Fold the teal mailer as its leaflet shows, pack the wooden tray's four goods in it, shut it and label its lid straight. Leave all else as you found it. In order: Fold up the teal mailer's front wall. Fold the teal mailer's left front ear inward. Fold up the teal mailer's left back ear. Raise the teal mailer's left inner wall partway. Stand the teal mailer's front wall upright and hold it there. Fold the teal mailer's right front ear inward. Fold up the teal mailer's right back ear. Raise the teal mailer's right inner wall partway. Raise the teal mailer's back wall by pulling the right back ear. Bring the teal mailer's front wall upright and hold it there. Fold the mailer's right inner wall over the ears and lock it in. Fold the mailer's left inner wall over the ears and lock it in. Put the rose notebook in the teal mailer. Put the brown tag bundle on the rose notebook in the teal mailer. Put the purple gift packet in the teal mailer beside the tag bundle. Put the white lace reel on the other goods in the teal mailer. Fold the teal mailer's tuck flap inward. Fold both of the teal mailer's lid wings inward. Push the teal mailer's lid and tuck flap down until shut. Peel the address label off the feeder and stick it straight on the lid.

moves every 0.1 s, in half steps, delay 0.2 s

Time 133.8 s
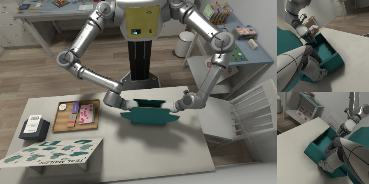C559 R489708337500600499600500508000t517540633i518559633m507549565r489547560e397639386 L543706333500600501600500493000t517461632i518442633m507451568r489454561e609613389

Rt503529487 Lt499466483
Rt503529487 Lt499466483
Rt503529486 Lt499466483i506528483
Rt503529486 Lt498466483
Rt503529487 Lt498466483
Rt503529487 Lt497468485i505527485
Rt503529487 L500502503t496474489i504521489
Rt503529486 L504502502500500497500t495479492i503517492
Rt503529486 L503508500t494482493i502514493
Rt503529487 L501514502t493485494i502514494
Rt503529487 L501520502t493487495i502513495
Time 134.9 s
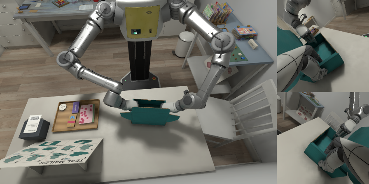C559 R489708337500600498600500508000t517540633i518559633m507549565r489547560e397639386 L543706333501600501600499493000t517460632i519441633m507451568r489453560e609613389

Rt503529487 L501526502t492488496i502512496
Rt503529486 L503532503t500487496i501510496
Rt503529486 L504536502t501487496
Rt503529487 L505536503t501487496i501508497
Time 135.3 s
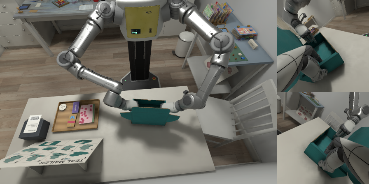C559 R489708337500600498600500508000t517540633i518559633m507550565r489547560e397639386 L543707333501600500600499493000t517462633i518442633m507450565r489453560e609613388

Rt503529487 Lt501486496
Rt503529487 L507532502t501486496i501507498
Rt503529486 Lt501486496
Rt503529486 Lt501486496
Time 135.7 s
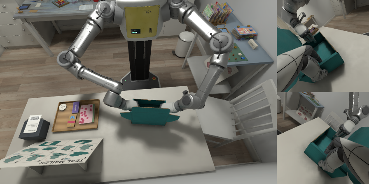C559 R489708337500600499600500508000t517540633i518559633m507550565r489547560e398640386 L543708333501600500600499493000t516463633i518443633m507451564r489453560e608614388

Rt503529486 Lt501486496
Rt504531485i506473486 Lt501484495i501508496
R498512504t504534483i506470483 L505518503503500500500t503473489i504519490m500501505r500501501
R500500503500500500500t503530486i505474486 L501504502503500497500t504469487i505523488m500500502
R500498503t501513495i502488495m500500501 L498502501t501487496i502510496
R500498503499500498500t500499500i499500500 Lt500501500i500500501m499500500r500499499
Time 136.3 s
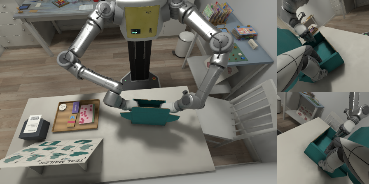C559 R489707337500600499600500508000t517540633i518559633m507549565r489547560e398640386 L543708333502600500600498492000t516463633i518443633m508451564r489454561e608613388

Ri500501500 L499500506t500502500i500499500m499500500
Li500499500m500501500
Rt500500499i500501500 Lt500501500m501500500
Rt500498500i500503500m500500501r500499501 Lt499502500i499496500m501501502r500501501
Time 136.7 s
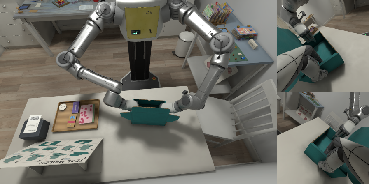C559 R489707337501600498600499508001t516538633i517561634m507550566r489547560e397639386 L543708333503600501600497493003t516465634i518442633m507451565r489453560e608612388

Rt499493500i499507500m500498503r500499503 Lt499504500i499494500
Rt499492501i499509501m500499505r500499505
Rt499495501m499498509r500499506 Lt500501500i500498500m499500502
R500500503i500503501m499499514r500499506 L501500502
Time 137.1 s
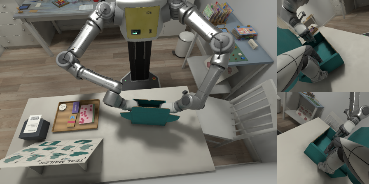C559 R489707337501600498600499508008t516533633i517566634m507548567r489546562e396639386 L543707333503600501600498493008t515468634i517437633m508451565r489454561e608612388

R500470503m499500514r500499505 L501466502t500502500i500495501m499503506r500502505
R498432501t500498500i500501500m500501512r500499504 L503422500i499493502m500501509r500501506
R486410501t499495500i499505500r500499502 L507416499504492505500t500503501i499493502m500501510r500501506
R463412502t498491500i499508500m500500499 L514440501510480512500m500500505r500501505
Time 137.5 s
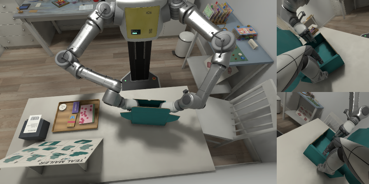C559 R489702337501600498600499508013t515530634i517572635m506547581r489544570e396638386 L543703333503600501600498493010t515470634i517433634m507453570r489455564e609610388

R436442501t498490500i499510500 L520464502512472518500m500500503r500501504
R415476498t498489500i500511500 L524474498514470520500i500499500m500500503
R401498496t498489500i500511500m500500498e451484538 L527480498515470519500r500500502
R397502497t498489499i500511500e454484538 L527480498515468519500
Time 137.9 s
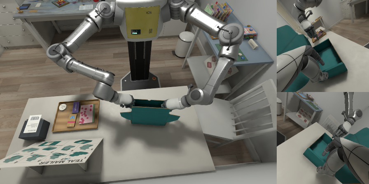C559 R479687337501600498600499508028t514520634i516582635m506547582r489544571e389629389 L546691333493599507599507508015t515472635i517427636m507454577r489456570e615604392

R397502497t498489499i500511500e458486537 L530482501514468517500m500499501
R399502498t498489500i500511500e464492535 L530482501512470518500
R401502496503502500500t498489500i500511500e470488530 L533484502514470520500
R401504496t498489500i500510500 L534486500514468520500
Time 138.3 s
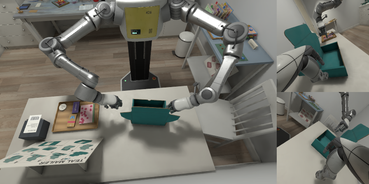C559 R457688336501600498600499508049t511506634i516596635m507547581r489544571e378625398 L551686332477596515593517532016t515472635i517426636m507453579r489456571e623606398

R399504498t498490499i500510499 L534488500514468517500
R399502498t499493499 L533488502514470517500
R399502498 L533488502512470518500
R399502498 L534488503514470520500
